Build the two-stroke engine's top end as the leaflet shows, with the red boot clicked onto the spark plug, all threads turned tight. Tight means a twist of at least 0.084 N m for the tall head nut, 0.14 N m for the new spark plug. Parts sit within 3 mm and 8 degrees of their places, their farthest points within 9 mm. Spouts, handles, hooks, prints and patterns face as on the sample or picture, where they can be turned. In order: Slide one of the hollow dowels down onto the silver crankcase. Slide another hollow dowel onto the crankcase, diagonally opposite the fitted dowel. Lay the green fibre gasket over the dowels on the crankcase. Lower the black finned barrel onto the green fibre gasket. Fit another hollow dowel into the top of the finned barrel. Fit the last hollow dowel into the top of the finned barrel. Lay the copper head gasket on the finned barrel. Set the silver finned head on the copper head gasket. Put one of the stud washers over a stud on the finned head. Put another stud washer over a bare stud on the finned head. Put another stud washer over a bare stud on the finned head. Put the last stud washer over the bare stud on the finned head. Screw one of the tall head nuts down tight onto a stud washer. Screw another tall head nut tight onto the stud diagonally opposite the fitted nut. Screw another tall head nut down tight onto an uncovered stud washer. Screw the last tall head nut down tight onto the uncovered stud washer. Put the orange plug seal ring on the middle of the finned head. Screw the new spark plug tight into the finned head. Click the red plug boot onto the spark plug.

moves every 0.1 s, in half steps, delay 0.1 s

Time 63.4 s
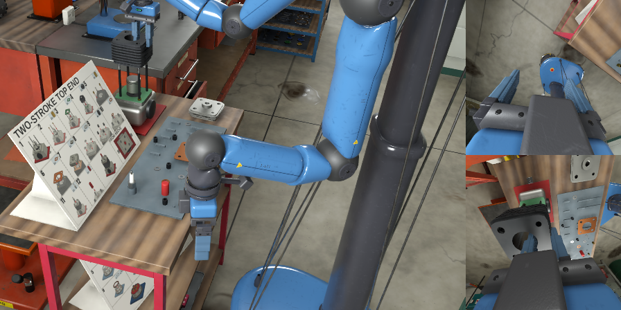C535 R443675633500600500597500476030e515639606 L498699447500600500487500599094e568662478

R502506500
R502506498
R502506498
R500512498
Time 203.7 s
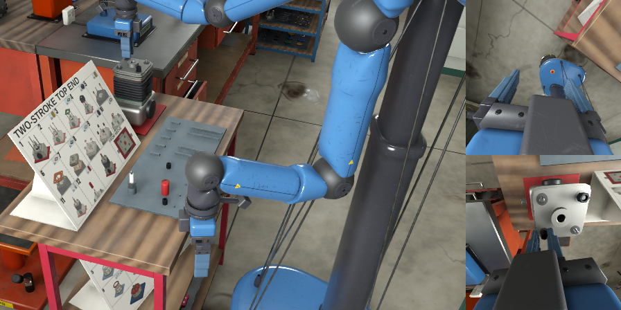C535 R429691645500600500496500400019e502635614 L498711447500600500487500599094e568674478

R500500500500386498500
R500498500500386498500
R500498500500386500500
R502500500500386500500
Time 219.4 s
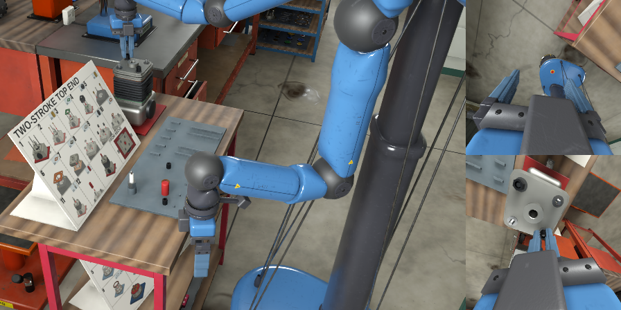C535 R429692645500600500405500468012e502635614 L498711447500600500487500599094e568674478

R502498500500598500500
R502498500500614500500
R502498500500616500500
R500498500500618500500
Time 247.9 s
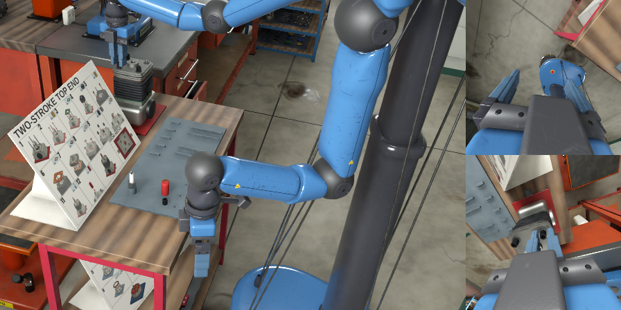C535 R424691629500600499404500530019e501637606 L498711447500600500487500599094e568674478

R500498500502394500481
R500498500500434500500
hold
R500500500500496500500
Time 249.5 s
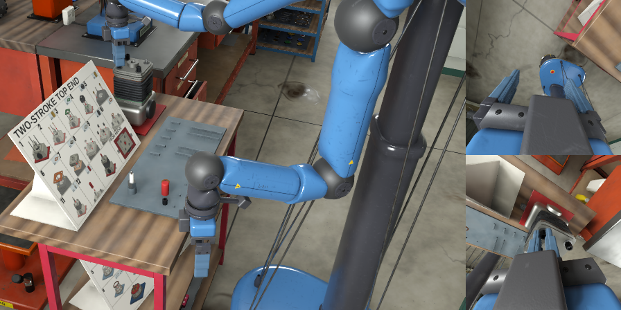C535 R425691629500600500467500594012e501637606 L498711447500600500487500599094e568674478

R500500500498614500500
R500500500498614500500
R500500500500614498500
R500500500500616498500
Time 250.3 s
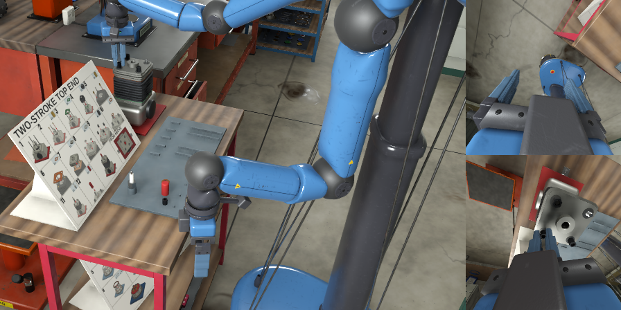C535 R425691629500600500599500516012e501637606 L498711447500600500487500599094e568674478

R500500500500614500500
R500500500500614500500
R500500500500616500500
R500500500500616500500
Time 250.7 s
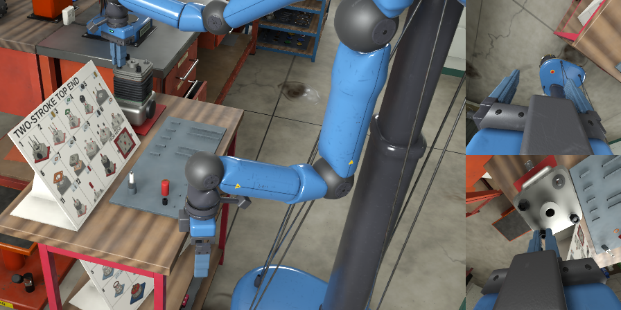C535 R425692629500600500576500435012e501637606 L498711447500600500487500599094e568674478

R500500500500614500500
R500500500500606500510
R500500500498566500507
R500500500498524500500
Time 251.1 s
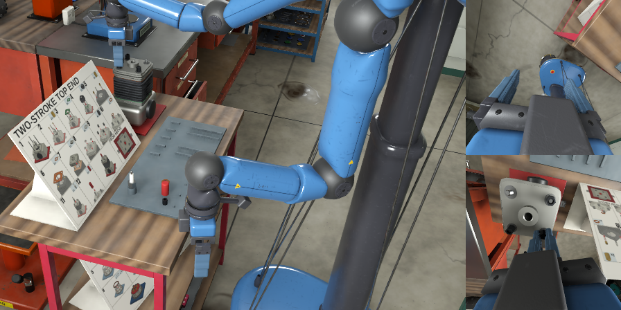C535 R425692629500600500502500400012e501637606 L498711447500600500487500599094e568674478

hold
R502500500500492500500
R502500500502450500500
R500498500502408500500
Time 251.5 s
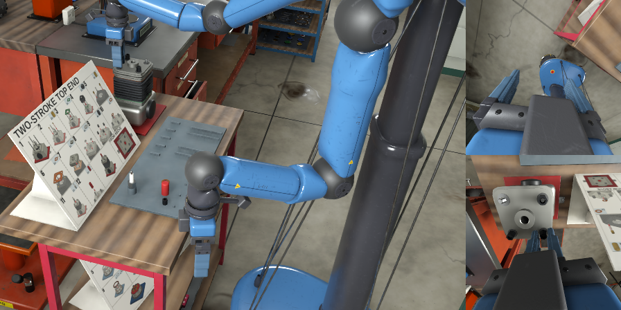C535 R425692629500600499493499400019e501637606 L498711447500600500487500599094e568674478

R500498500500390500500
R500500500500386500500
R500500500500384500500
R500500500500384500500
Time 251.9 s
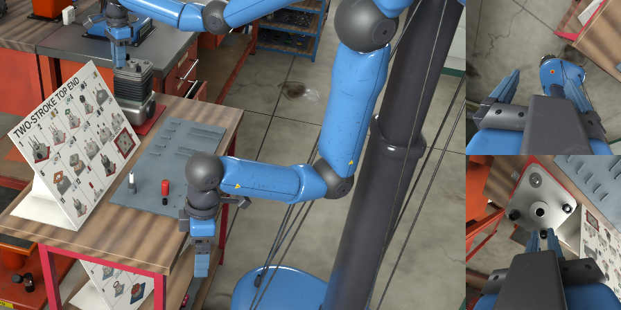C535 R425692629500600500565500424019e501637606 L498711447500600500487500599094e568674478

R500498500500386500500
R502500500500386500500
R502500500500384500500
R500500500500384500500
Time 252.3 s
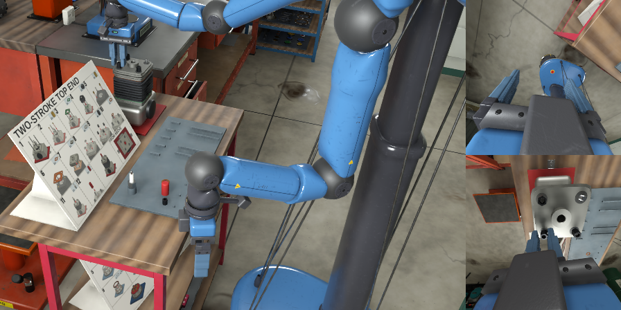C535 R425692629500600500600500500019e501637606 L498711447500600500487500599094e568674478

R500498500500386500500
R500498500500386500500
R500500500500386500500
R500500500500386500500
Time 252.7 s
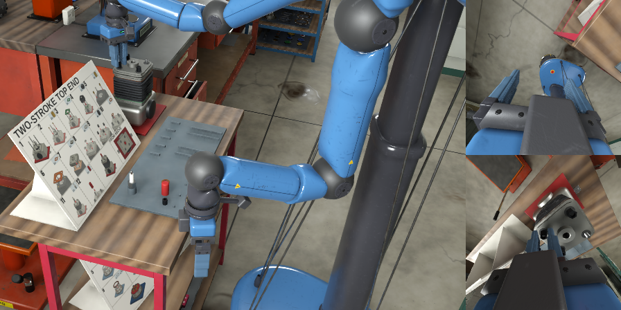C535 R425692629500600500564500577019e501637606 L498711447500600500487500599094e568674478

R502500500500386500500
R502498500500384500500
R500498500500384500500
R500500500500386500500
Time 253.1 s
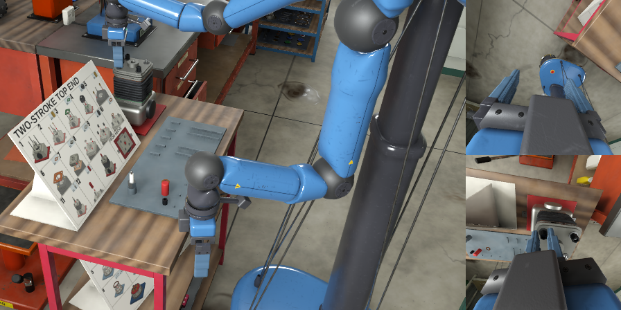C535 R425692629500600500482500598019e501637606 L498711447500600500487500599094e568674478

R500500500500386500500
R500500500500386500500
R500498500500386502500
R502500500500384502500
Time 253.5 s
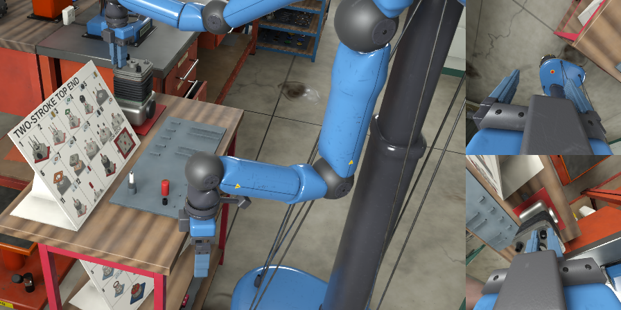C535 R425692629500600500413500550019e501637606 L498711447500600500487500599094e568674478

R502500500500384500500
R500498500500394500481
R500498500500434500500
R500500500500476500500
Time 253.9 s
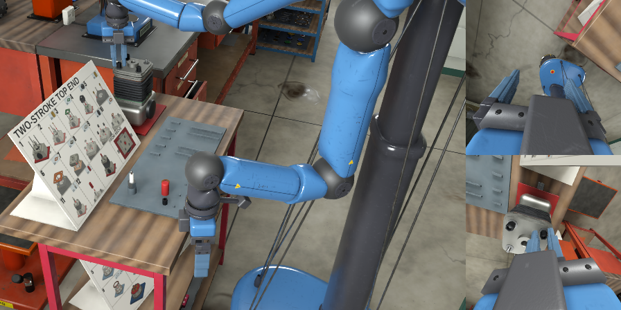C535 R425692629500600500405500468019e501637606 L498711447500600500487500599094e568674478

hold
hold
hold
hold
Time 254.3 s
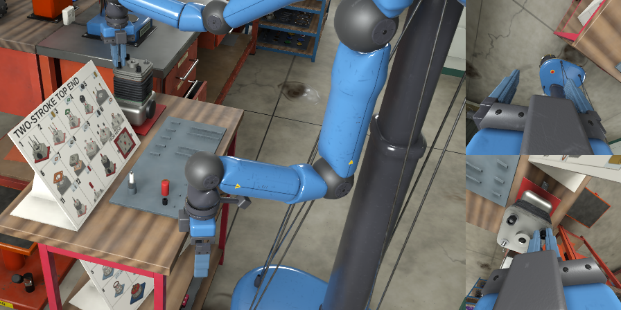C535 R425692629500600499409500458012e501637606 L498711447500600500487500599094e568674478

hold
R500498500500550500500
R500500500500598500500
R500500500500614500500
R500500500500614500500
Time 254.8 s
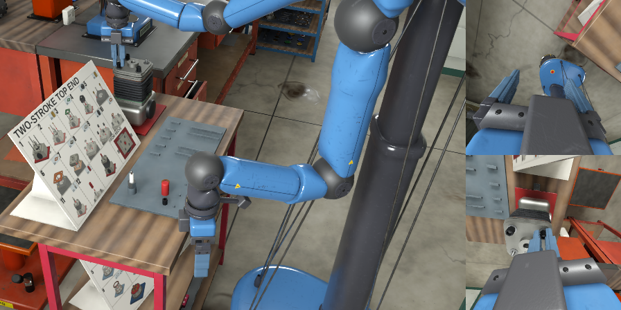C535 R425692629500600500400500503012e501637606 L498711447500600500487500599094e568674478

R500500500500616500500
R500500500500616498500
R500500500500616498500
R500498500500616500500
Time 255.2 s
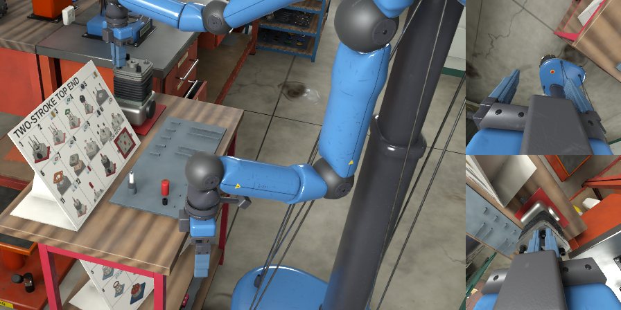C535 R425692629500600500439500579012e501637606 L498711447500600500487500599094e568674478

R500498500500616500500
R500498500500616500500
R500498500500616500500
R500498500500616500500
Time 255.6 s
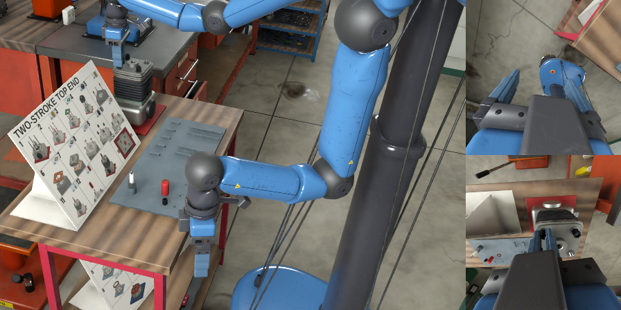C535 R425692629500600500522500598012e501637606 L498711447500600500487500599094e568674478

R500500500500616500500
R500500500500616500500
R500500500500614500500
R500500500500612500500
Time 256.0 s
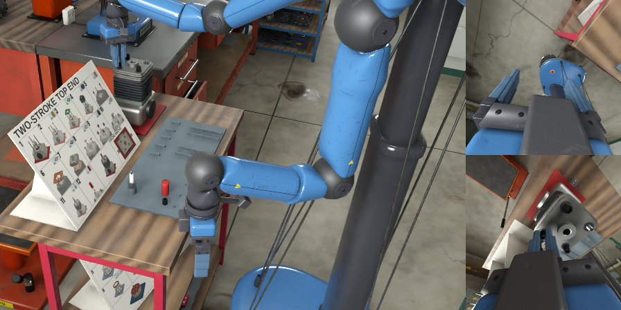C535 R425692629500600500589500545012e501637606 L498711447500600500487500599094e568674478

R500498500500598500500
R500498500498580500500
R500498500498564500500
R500498500500552500500
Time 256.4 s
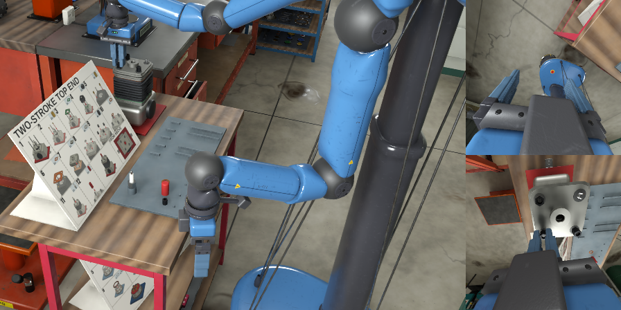C535 R425692629500600499598500479012e501637606 L498711447500600500487500599094e568674478

R500498500500540500500
R500498500500530500500
R500498500500518500500
hold
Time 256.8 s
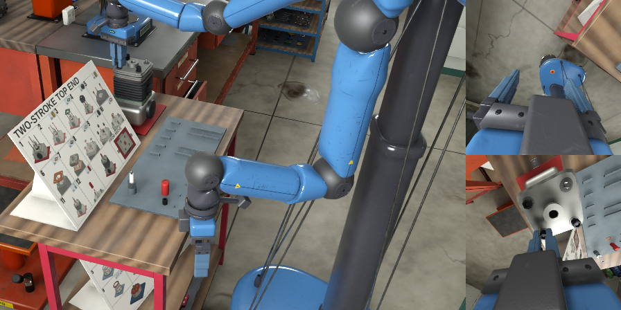C535 R425692629500600499589500454012e501637606 L498711447500600500487500599094e568674478

hold
R500498500500520500500
R500498500500534500500
R500498500500524500500
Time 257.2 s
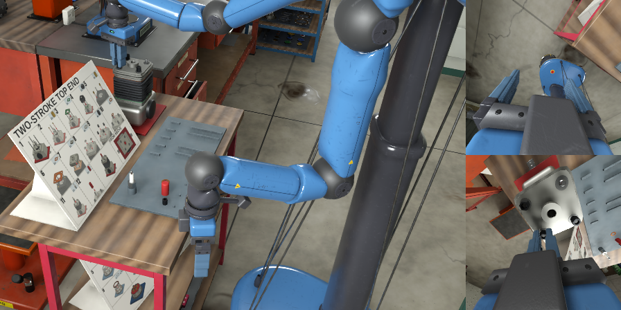C535 R425692629500600499584500445013e501637606 L498711447500600500487500599094e568674478

hold
hold
R500500500500502500510
R500500500500502500508
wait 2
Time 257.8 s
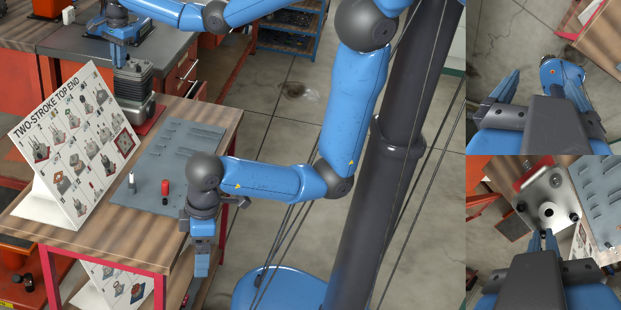C535 R425692629500600499580500440013e501637606 L498711447500600500487500599094e568674478

hold
hold
R502498500
hold
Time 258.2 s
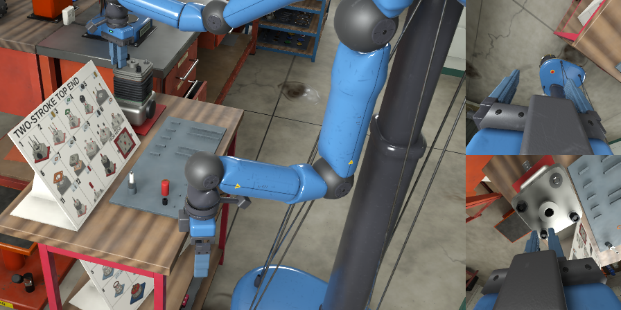C535 R424692629500600499579500439021e501637606 L498711447500600500487500599094e568674478

hold
hold
R500484500500498500500
R502470496500492500500
R513472470500476500500
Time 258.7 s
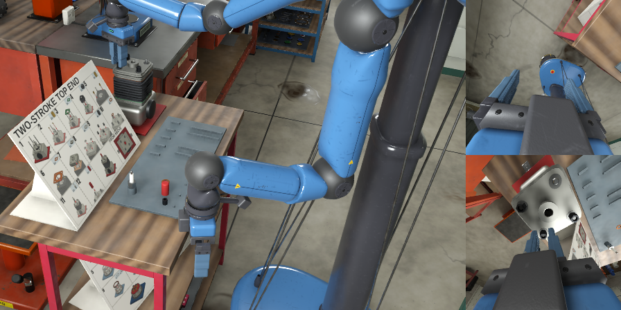C535 R425691629500600499580500440021e501637606 L498711447500600500487500599094e568674478

R528484441500460500500
R538504420500448500500
R541522411500442500500
R541532411500442498500
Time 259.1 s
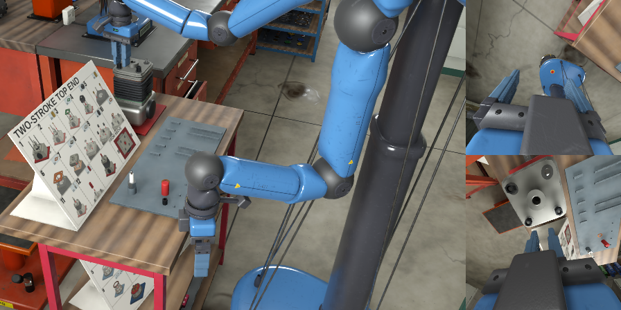C535 R430687618499600499593500464021e506645600 L498711447500600500487500599094e568674478

R539536411500444498500
R539538413500446500500
R539538413500446500500
R541538411500444500500
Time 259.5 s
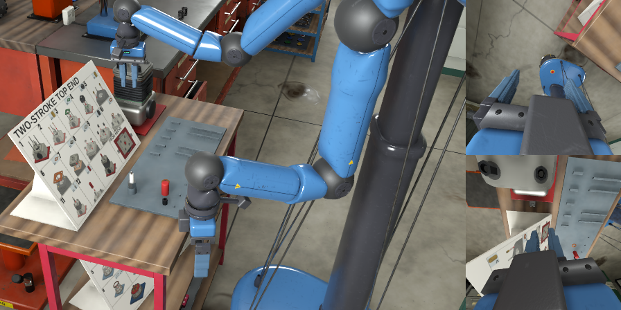C535 R438695598500600500600500506021e516655590 L498711447500600500487500599094e568674478

R541538413500444500500
R539538413500446500500
R539536413500446498500
R539538413498444498500
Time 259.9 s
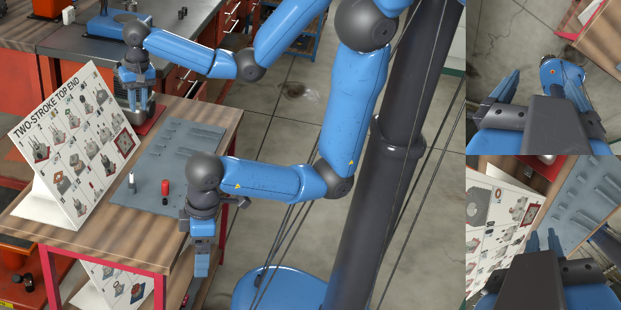C535 R447703579500600500588500547021e525662582 L498711447500600500487500599094e568674478

R539538413498444500500
R539538411500446500500
R539536411500446500500
R541536413498444500500
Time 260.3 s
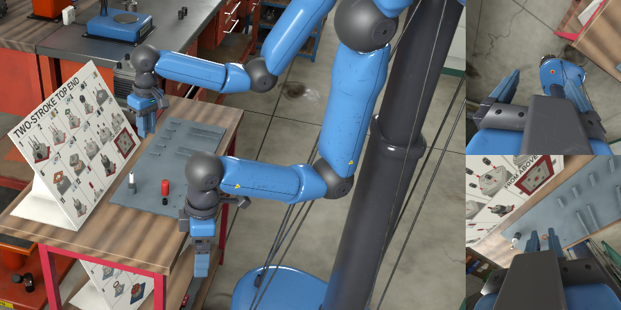C535 R456712560500600501561500580021e533666576 L498711447500600500487500599094e568674478

R539536413498444500500
R539538413500446500500
R539538413500446500500
R536534418500448500500
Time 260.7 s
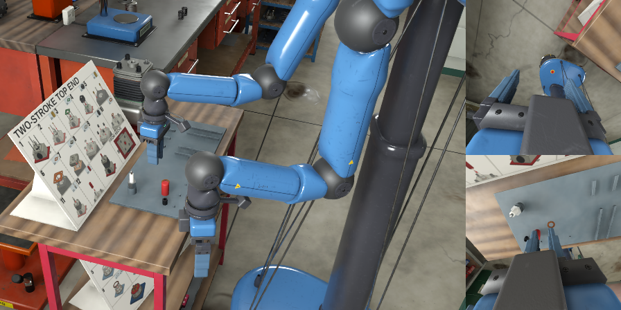C535 R465720540500600501522500598021e538667571 L498711447500600500487500599094e568674478

R533528428498454500500
R525522447498468500500
R515514466500480500500
R506506483500490500500
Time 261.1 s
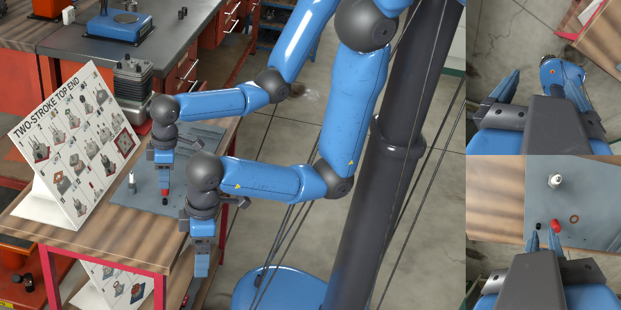C535 R472727525500600500488500599021e540667566 L498711447500600500487500599094e568674478

hold
hold
hold
hold
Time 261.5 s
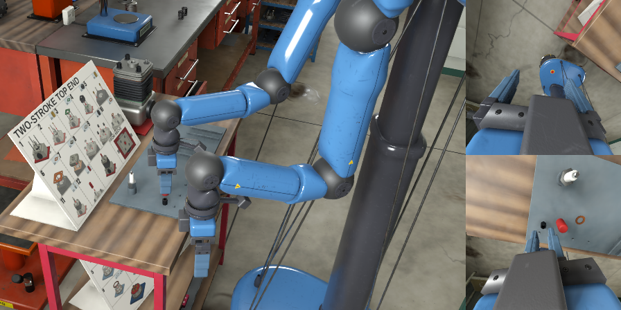C535 R472728523500600501484499599021e540667565 L498711447500600500487500599094e568674478

hold
hold
R500510500500514500500
R500524500500530500500
R500534500500544500500
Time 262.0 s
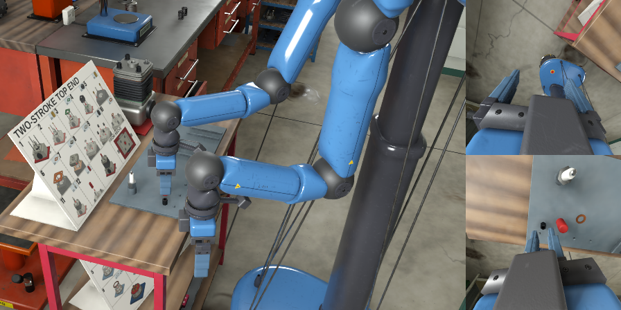C535 R472730523500600501491499600021e540667565 L498711447500600500487500599094e568674478

R500540500498550500500
R500536500498534500500
R500526500
R500512500
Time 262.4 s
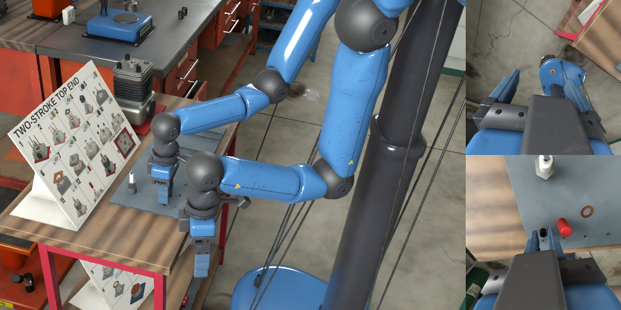C535 R472738523500600500519500598021e540666565 L498711447500600500487500599094e568674478

R500504500500498500479
hold
hold
hold
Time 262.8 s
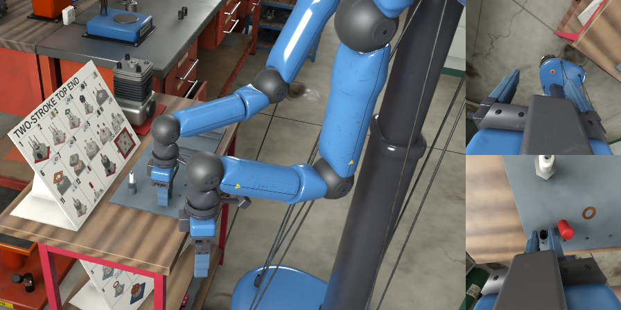C535 R472739523500600500519500598021e539666564 L498711447500600500487500599094e568674478

hold
hold
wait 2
R500484500500498500500
R500464502500494500500
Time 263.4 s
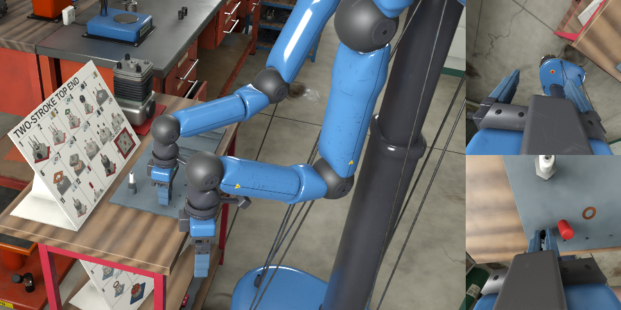C535 R472739523500600500519500598012e539666564 L498711447500600500487500599094e568674478

R499442508500478500500
R496428521500460500500
R489432547500446500500
R484444576502438500500
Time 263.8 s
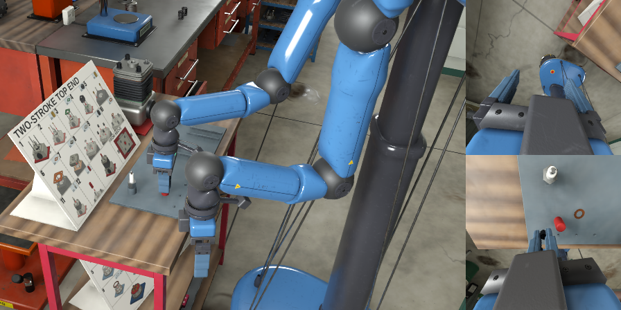C535 R472727525500600499502501600012e541667566 L498711447500600500487500599094e568674478

R479454591502438500500
R478460595502440498500
R478462595502442500500
R478462593502444500500
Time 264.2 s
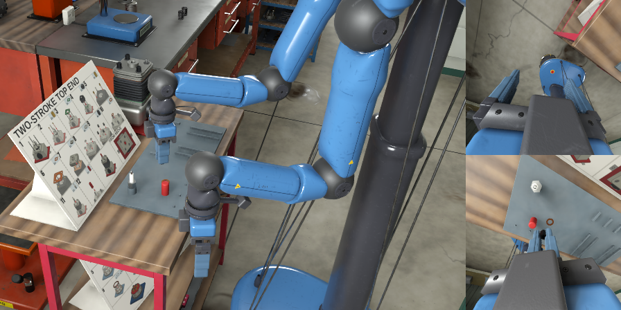C535 R468716543500600500457500590012e541668572 L498711447500600500487500599094e568674478

R478462595502444500500
R478462595500444500500
R478462593500442502500
R476462593503442506500
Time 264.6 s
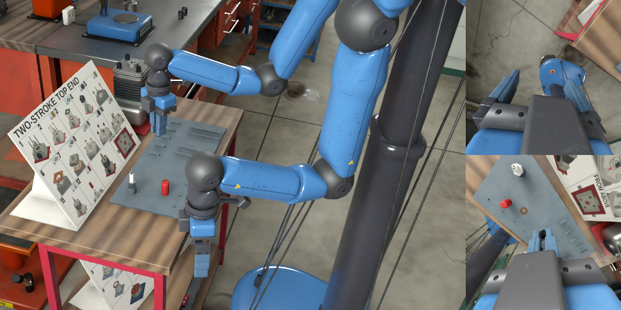C535 R463708564500600499423500564012e539668578 L498711447500600500487500599094e568674478

R476462595503444510500
R476462593503444512500
R476462593507442511500
R476462595509442511500
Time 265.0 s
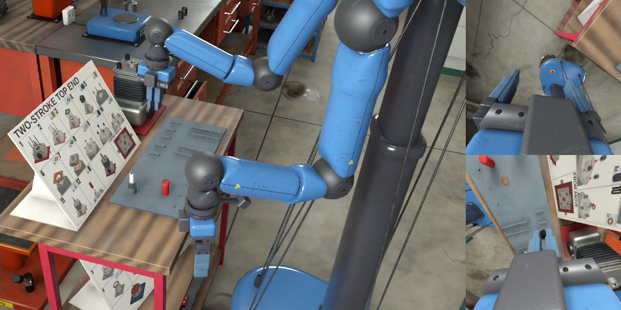C535 R457699584494600499404494526012e536668585 L498711447500600500487500599094e568674478

R476462595511444509500
R476462595511444507500
R476464595513444505500
R478468595514442503500
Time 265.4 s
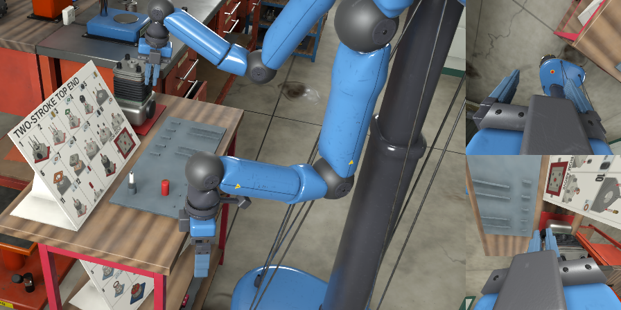C535 R452691606486599502402487483012e532665591 L498711447500600500487500599094e568674478

R478476597512442497500
R480486597509444491500
R484498592504448483500
R486506582500452480500
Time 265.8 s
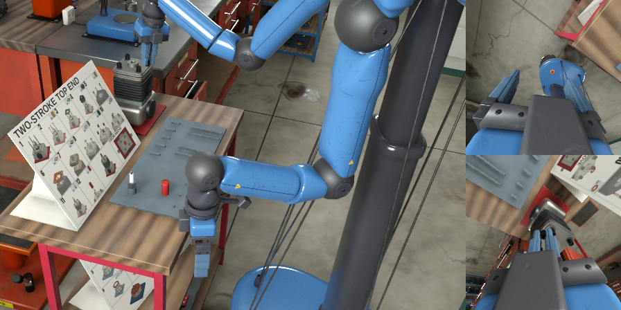C535 R447686627487599504419492442012e524659601 L498711447500600500487500599094e568674478

R490508559496464484500
R494504537497478488500
R498500516499490494500
hold
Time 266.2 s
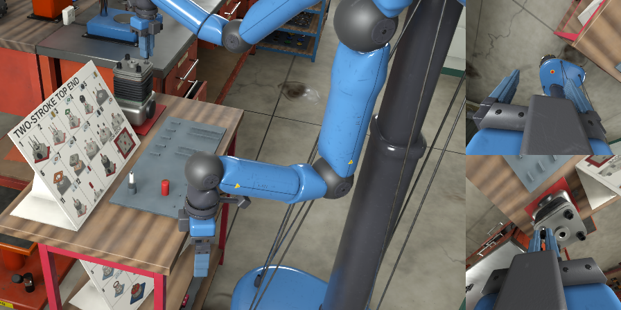C535 R445687641500600500437500422012e515651609 L498711447500600500487500599094e568674478

hold
hold
R500504500498500500500
R500508500
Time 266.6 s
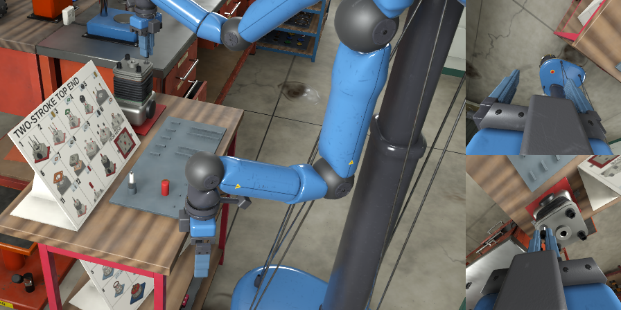C535 R445687641500600500438500422012e515650610 L498711447500600500487500599094e568674478

R500510500
R500512500
R500510500
R500508500
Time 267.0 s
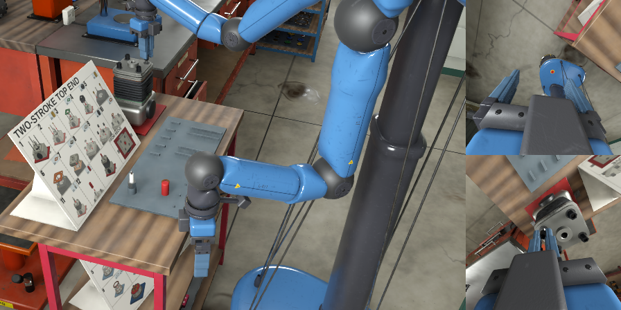C535 R445690641500600499438500422012e515651610 L498711447500600500487500599094e568674478

R500506500
hold
hold
R500502500500550500500
